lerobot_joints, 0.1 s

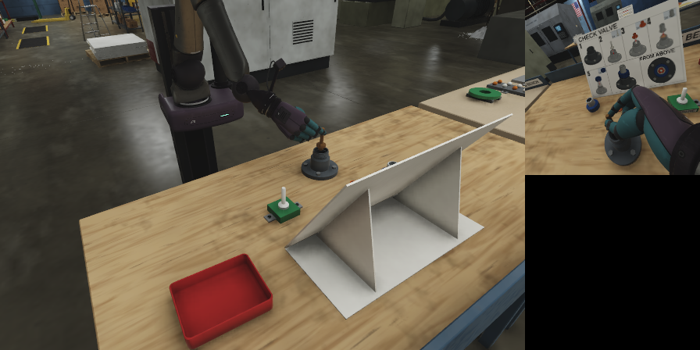R joints -10 26 4 119 136 32 -88, 545 242 994, 12 81 -58, 99 -14 0, 0, tips 15 37 123, 16 57 125, 7 45 64, -10 43 56, -22 41 51. Torso joints 661. Base. Camera 1182 -214 1374, -76 33 -56, 42 91 -4
{"j1.pos": -9.5, "j2.pos": 26.4, "j3.pos": 4.2, "j4.pos": 118.7, "j5.pos": 136.0, "j6.pos": 32.4, "j7.pos": -88.1, "grip.pos": 0, "thumb_x.pos": 14.8, "thumb_y.pos": 36.7, "thumb_z.pos": 123.4, "index_x.pos": 16.0, "index_y.pos": 57.2, "index_z.pos": 124.9, "middle_x.pos": 6.6, "middle_y.pos": 44.5, "middle_z.pos": 63.9, "ring_x.pos": -10.4, "ring_y.pos": 42.8, "ring_z.pos": 56.4, "little_x.pos": -21.8, "little_y.pos": 41.4, "little_z.pos": 51.3, "t1.pos": 660.7, "forward.pos": 0.0, "left.pos": 0.0, "turn_left.pos": 0.0}

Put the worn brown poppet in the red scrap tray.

{"j1.pos": -5.3, "j2.pos": 21.5, "j3.pos": 5.4, "j4.pos": 116.5, "j5.pos": 127.3, "j6.pos": 26.0, "j7.pos": -77.7, "grip.pos": 0, "thumb_x.pos": 16.3, "thumb_y.pos": 41.8, "thumb_z.pos": 122.1, "index_x.pos": 16.3, "index_y.pos": 51.5, "index_z.pos": 122.9, "middle_x.pos": 6.6, "middle_y.pos": 44.6, "middle_z.pos": 63.9, "ring_x.pos": -10.2, "ring_y.pos": 42.4, "ring_z.pos": 56.5, "little_x.pos": -21.3, "little_y.pos": 40.9, "little_z.pos": 51.5, "t1.pos": 660.6, "forward.pos": 0.1, "left.pos": 0.0, "turn_left.pos": 0.0}
